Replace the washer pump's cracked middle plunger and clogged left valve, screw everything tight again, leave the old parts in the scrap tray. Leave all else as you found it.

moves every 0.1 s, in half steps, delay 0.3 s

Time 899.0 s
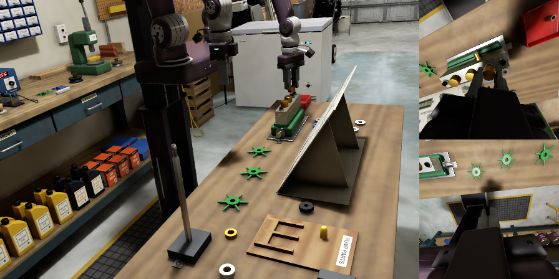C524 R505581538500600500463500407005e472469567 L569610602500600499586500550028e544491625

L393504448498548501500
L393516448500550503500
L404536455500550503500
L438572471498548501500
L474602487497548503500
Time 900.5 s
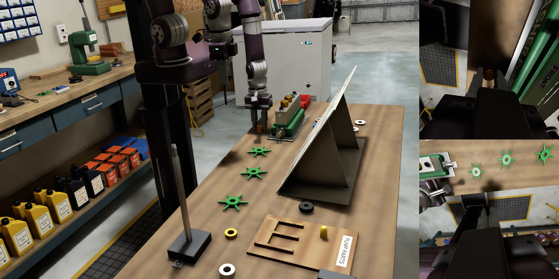C524 R505581538500600500463500407005e472469567 L534643585500600500590500457028e528517599

hold
L498498501
hold
L500498503
hold
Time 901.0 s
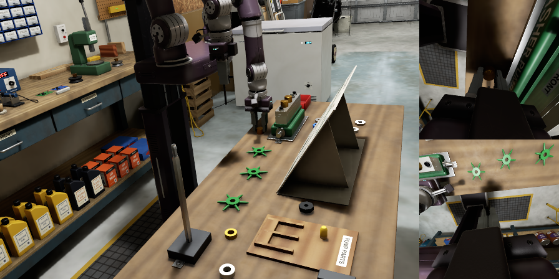C524 R505581538500600500463500407005e472469567 L534645585500600500590500457028e529519599

L500498503500500500514
hold
hold
hold
L500494503
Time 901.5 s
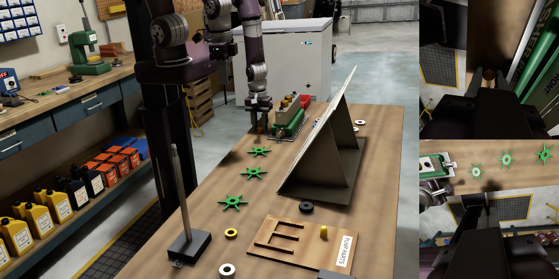C524 R505581538500600500463500407005e472469567 L534645585500600500590500457042e529519599

L500478503
L498460501500504500484
L498438501500508500500
L500420503500512500500
L501400504500516500500
L513394510500518500500
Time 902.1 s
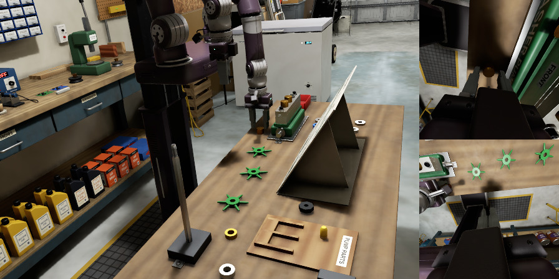C524 R505581538500600500463500407005e472469567 L534640585500600500590500456033e528515600

L539406522501520502500
L566430536503520500500
L590462547503520500500
L600486553503518500500
L597496552502518499500
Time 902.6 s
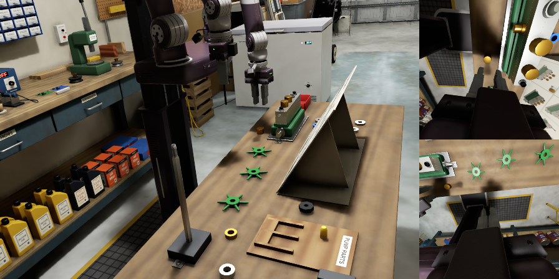C524 R505581538500600500463500407005e472469567 L538616587500600499582499443026e527494612

L586496546502516499500
L565496535502512499500
L544498526502508499500
L527498517502506499500
L513498510
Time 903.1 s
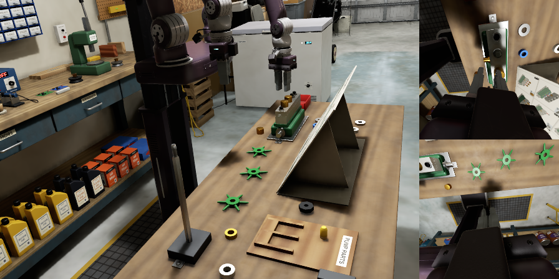C524 R505581538500600500463500407005e472469567 L562611599499600499572500430026e540491622

L505498503
hold
L498500501499500498500
hold
L500498503
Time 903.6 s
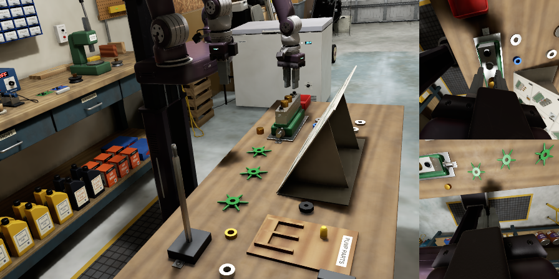C524 R505581538500600500463500407005e472469567 L569611603499600500568501427026e544492625

hold
L498498501
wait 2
L498512501500500500495
L500526503
L500530503
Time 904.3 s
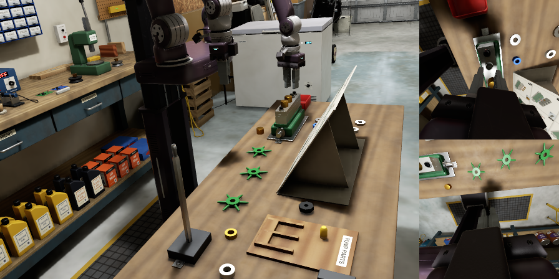C524 R505581538500600500463500407005e472469567 L569611603500600500568500427026e544492625

L498528501
L498522501
L498514501
L498506501
hold
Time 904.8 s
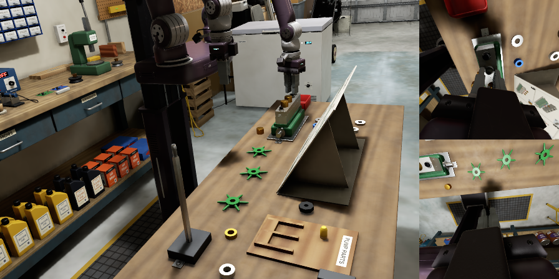C524 R505581538500600500463500407005e472469567 L569617603500600500568500427021e547496623

hold
hold
hold
L498498501500500500491
hold
hold
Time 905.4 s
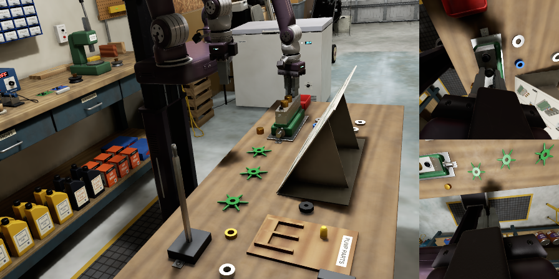C524 R505581538500600500463500407005e472469567 L569619603500600500568500427021e547498622

hold
L498498501500500500497
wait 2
L498480501
L500462503
L498454504500504500500
L500454513500510500500
